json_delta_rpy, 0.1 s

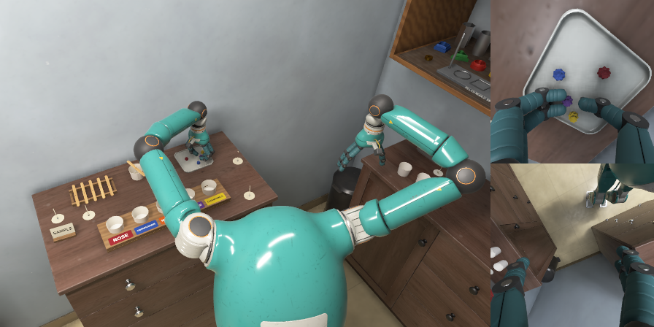R 283 -336 209, 0 0 -100, 0 100 0, 126, tips 0 -75 146, 12 74 147, -12 74 147. L 600 198 5, 0 0 -100, 60 80 0, 15, tips 0 17 129, 12 -15 130, -12 -15 130. Base. Camera -595 227 1099, 71 -13 -69, -15 -99 4

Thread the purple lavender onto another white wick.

{"left": {"position": {"x": 0.6, "y": 0.0, "z": -0.4}}}
